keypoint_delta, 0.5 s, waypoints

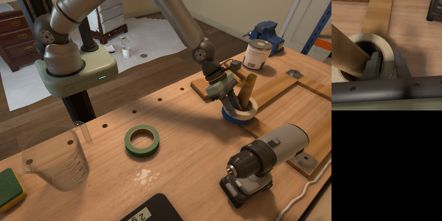R 251 452 451, 55 68 -48, -66 0 -75, 27. Camera 519, 2 71 70, 100 -3 0

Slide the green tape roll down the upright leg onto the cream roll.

R467464498502499500495499494
